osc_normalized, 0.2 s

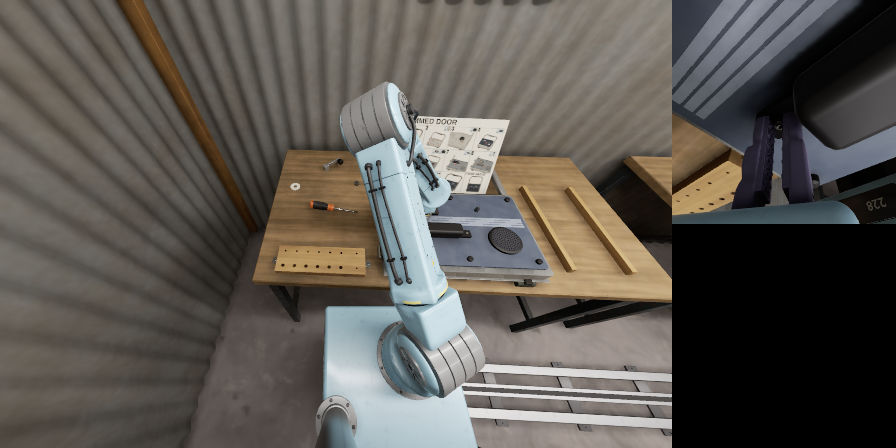R 442 -76 95, -1 0 -100, -51 -86 0, 8. Base. Head 0 55. Camera 12 185 741, 57 0 -82, 0 -100 0

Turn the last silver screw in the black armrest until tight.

[-0.011, 0.005, 0.001, 0.006, 0.004, -0.717, 1.00, 0.000, 0.000, 0.000, 0.000, 0.000]
